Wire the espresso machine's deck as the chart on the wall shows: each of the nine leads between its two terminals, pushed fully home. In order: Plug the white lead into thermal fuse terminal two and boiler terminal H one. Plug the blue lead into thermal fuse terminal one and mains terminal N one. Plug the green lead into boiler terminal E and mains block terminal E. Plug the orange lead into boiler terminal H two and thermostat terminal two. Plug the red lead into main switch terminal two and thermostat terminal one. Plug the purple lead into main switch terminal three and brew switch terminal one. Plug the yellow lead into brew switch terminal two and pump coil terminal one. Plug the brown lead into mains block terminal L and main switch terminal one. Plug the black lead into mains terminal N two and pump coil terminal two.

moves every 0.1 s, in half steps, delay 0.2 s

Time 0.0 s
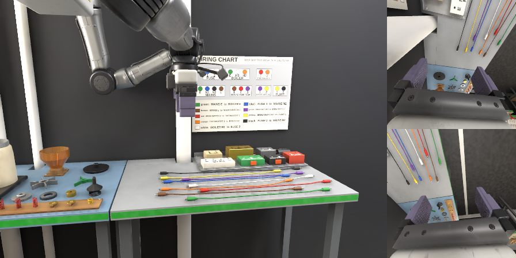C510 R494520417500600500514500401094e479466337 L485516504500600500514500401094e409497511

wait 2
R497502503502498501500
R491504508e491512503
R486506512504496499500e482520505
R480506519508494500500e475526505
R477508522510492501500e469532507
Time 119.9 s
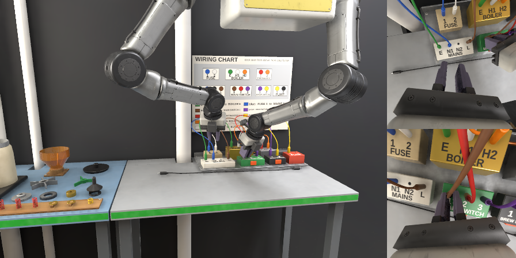C510 R556578514477588542588500548015e609500436 L521554496510588547598500480020e450489434

R501496496
R513486479
R525476453
R539470435498494493500
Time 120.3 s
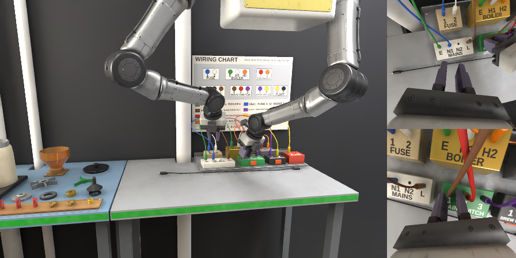C510 R557578513477588541588500548021e609500435 L521554496509588547598500480020e450489434

R546472433497488484505 L499502497497500501505
R542484452493484477500 L494506494494504506500
R536498473490480472500 L487512488488510513500
R531502487491478470500 L478518483483516520500
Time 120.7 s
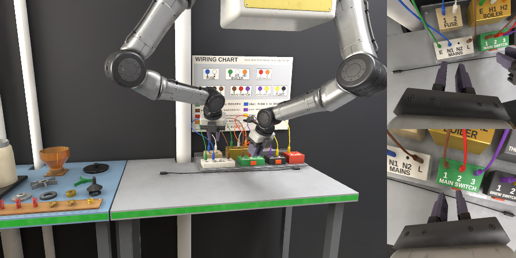C510 R565572500482591538585495553021e616494425 L521555496509589545598501479020e450489434

R533502489491478468500 L471522478480518523500
R533498487491478468500 L470522474478520524500
R535496490489478467500 L468518475475520526500
R536492492489478467500 L465514477475520526500
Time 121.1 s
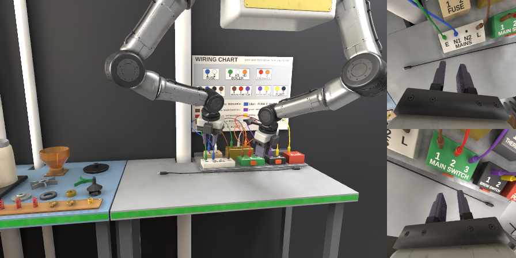C510 R572572497497595530573481566026e619494424 L516559492500594533594511468025e449489437

R535492494491478470500 L465512479478520524500
R535490494491476470500 L463508478478520524500e492500525
R537486495489476467500 L463506478475520526500e492500527
R536484499489478467500 L462502482475520526500
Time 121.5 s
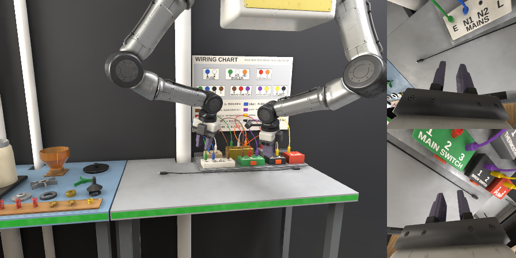C510 R580570495517596524552471580026e622495426 L507562486484597516584522449025e447489442

R535482501491478470500 L459500483477520526500
R537480503491478470500 L459498483477520526500
R537478503491478468500 L459496485477518526500
R534480504491478468500 L460494487478518524500
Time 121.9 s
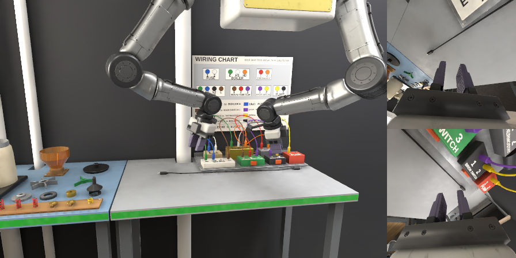C510 R588566495535591521531467589026e624496428 L499562482467595503570526434025e446489447

R534484504489478467500 L459494491478520524500
R534490506489478467500 L458498493475520526500
R535496509491478470500 L457502497477520526500
R533502508491478470500 L460508500477520526500
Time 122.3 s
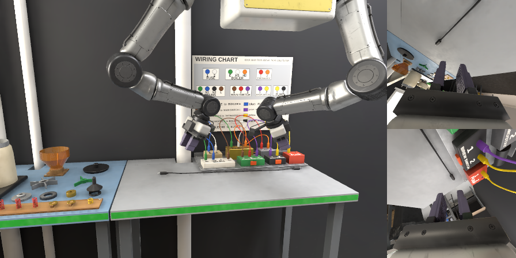C510 R594563496550584522511469594026e626497430 L491561480453588495557526422025e445489449

R533510508491478468500 L460514502477520526500
R531518510491478468500 L460520506476520524500
R531524510489478469500 L459526510478520524500
R528528511489478469500 L461532511477520526500
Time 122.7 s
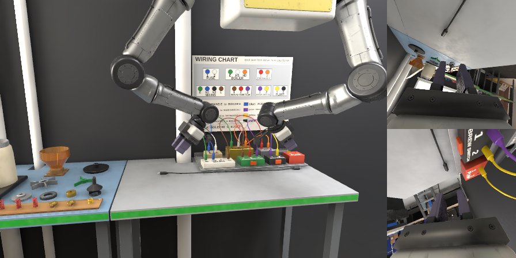C510 R602564498564572526489475596026e629499435 L483563480436576489540521411025e446490454

R527534513491476468500 L464536516477520526500
R525536514491476470500 L466538521478518524500
R521536513491478470500 L466536521478518524500
R517530512491482474500 L471530520481516521500
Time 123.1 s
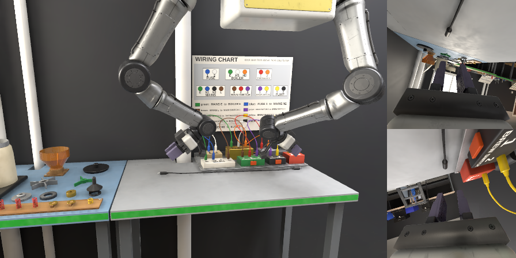C510 R607570500574558533468487594026e630502442 L474570483421560488523511403025e450493460

R512524510493486481500 L478524516484514516500
R506512506497492489500 L489514509491508508500
R502504501 L497504503
hold
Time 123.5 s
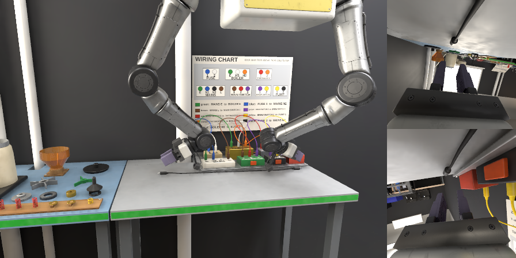C510 R611576502579547539456499590026e629504448 L469576487412547490512500401025e457496466

hold
hold
R499526504499496502497
R500548506500492500497
R500550506500494500500
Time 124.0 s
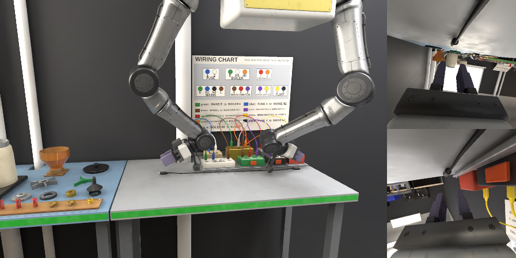C510 R611576502579547540455499590026e628505449 L469576487412547490511500401025e457496467

R499536502497496501500
R498520499
hold
hold
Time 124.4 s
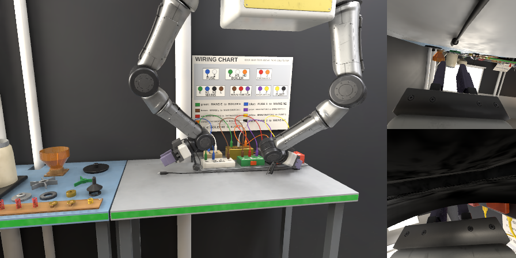C510 R611585503577547543452500588023e625506453 L469576487412547490511500401025e457496467

R502500501500500500477
hold
hold
hold
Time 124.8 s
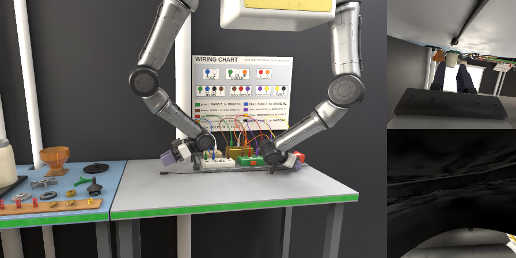C510 R611586503577547543451500587014e624506454 L469576487412547490511500401025e457496467

hold
hold
L504516501500500500491
L505532504500502500500
L507540504
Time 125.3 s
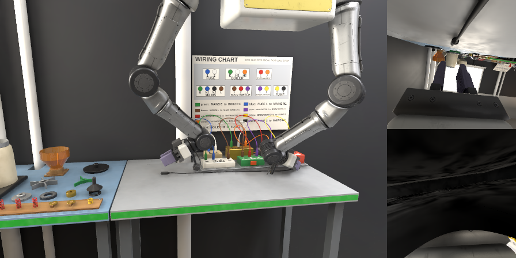C510 R611586503577547543451500587011e624506454 L469576487412547490511500401025e457496467

L505538506
L503530503
L502520501
L500510500
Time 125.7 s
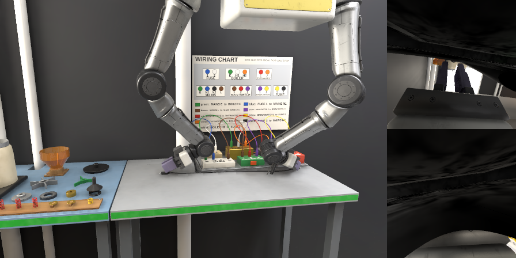C510 R611586503577547543451500587011e624506454 L470584488412547491511500401016e463499468

hold
hold
L500500500500500500483
hold
hold
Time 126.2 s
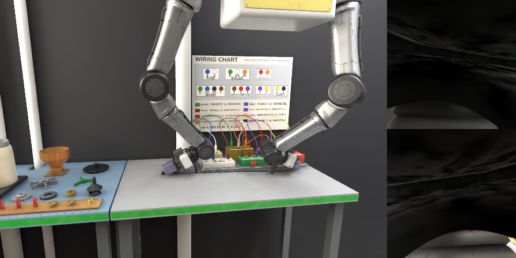C510 R611586503577547543451500587011e624506454 L470586488412547491511500401016e465500468

hold
hold
hold
hold
hold
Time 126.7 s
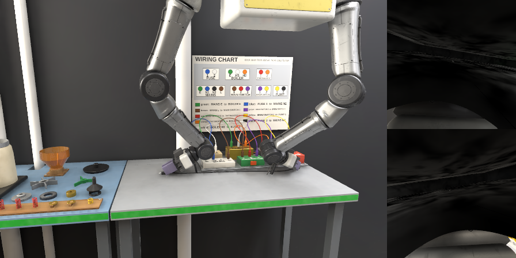C510 R611586503577547543451500587011e624506454 L470586488412547491511500401010e465500468

R498478487501504503500 L505480489503498499500
R496458472503506509500 L511460472506496495500e461484484
R501452444505512516500 L515454440510492488500
R506456427508516521500e546470433 L517458413514488483500
R510454415509520526500 L519458399516484482500
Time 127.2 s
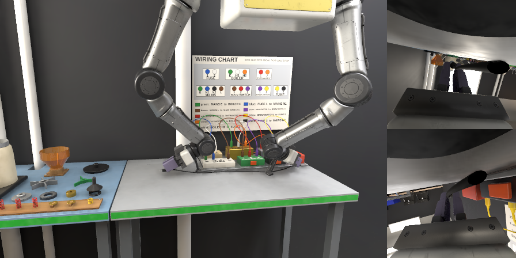C510 R610581499576550541454497589011e627505449 L471581484414550490512503401010e462499467

R509450417508520528500 L520454402519484481500
R508438433508522530500 L524440417521482479500
R507424450509522530500 L523424434522480477500
R509410471509524530500 L525410460522480477500
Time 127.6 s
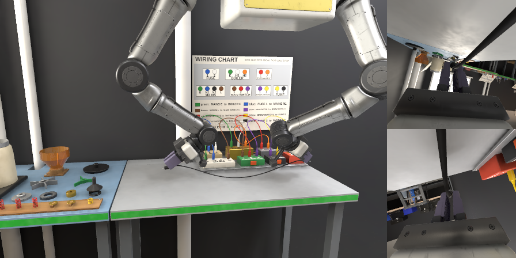C510 R612570483571562534469484594011e637497434 L476571465423563489524512404010e451493453

R510402487509524530500 L524402482522480477500
R509398499509524530500 L525398500522480477500
R507402504509522530500 L527400506520482477500e462458488
R509416511509522530500 L533414515522482477500e472470495
